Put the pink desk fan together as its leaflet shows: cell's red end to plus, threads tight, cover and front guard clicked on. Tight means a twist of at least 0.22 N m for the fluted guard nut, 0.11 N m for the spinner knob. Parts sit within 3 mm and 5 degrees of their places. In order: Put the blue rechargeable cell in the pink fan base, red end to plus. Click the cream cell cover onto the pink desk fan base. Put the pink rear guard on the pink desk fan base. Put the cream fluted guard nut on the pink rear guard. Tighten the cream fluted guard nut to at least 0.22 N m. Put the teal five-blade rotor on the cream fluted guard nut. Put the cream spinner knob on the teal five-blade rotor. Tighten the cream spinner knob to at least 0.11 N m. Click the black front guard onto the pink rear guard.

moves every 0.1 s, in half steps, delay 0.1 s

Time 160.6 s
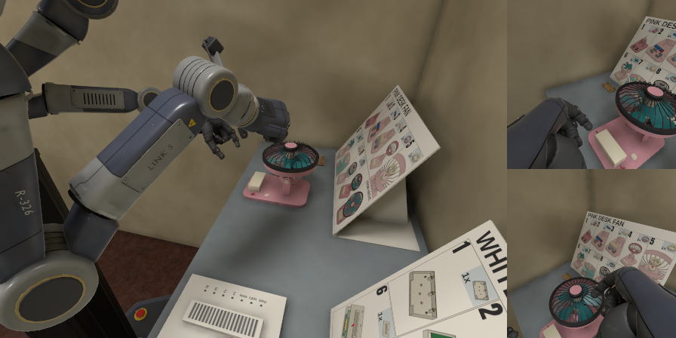C532 R501561384487576563597496525042t515508624i515586625m506543574r490540566l479540559e434568301 L478588416555577466447501415039t515490624i515416625m506456575r490460566l479461560e367540375

hold
R496498498 L498500497
hold
hold
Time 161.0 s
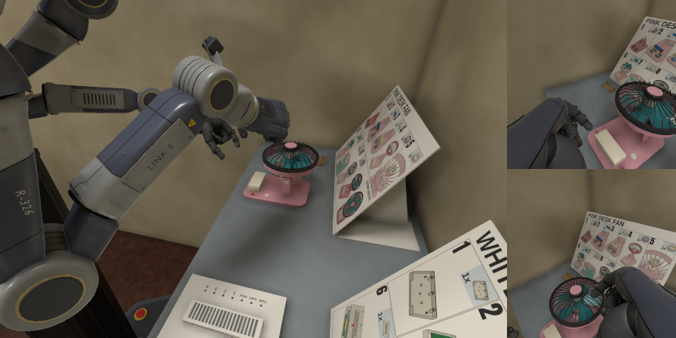C532 R501561383487576563597496525042t515508624i515586625m506543574r490540566l479540559e434568301 L478588416555577466447501415039t515490624i515416625m506456575r490460566l479461560e367540375

hold
hold
hold
hold
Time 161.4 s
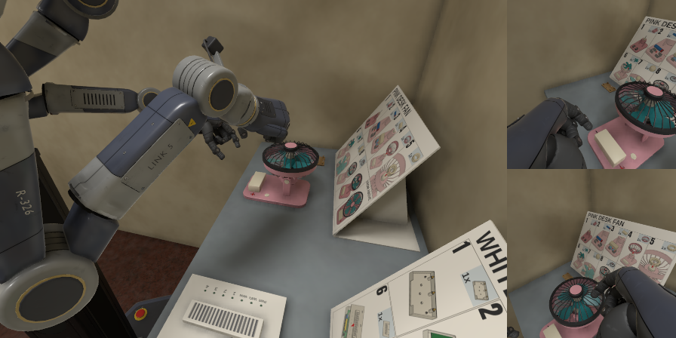C532 R501561383487576563597496525042t515508624i515586625m506543574r490540566l479540559e434568301 L478588416555577466447501415039t515490624i515416625m506456575r490460566l479461560e367540375

hold
hold
hold
hold
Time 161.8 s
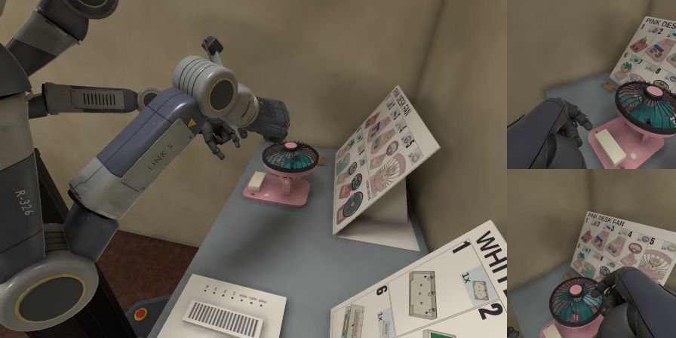C532 R501561383487576563597496525042t515508624i515586625m506543574r490540566l479540559e434568301 L478588416555577466447501415039t515490624i515416625m506456575r490460566l479461560e367540375

done
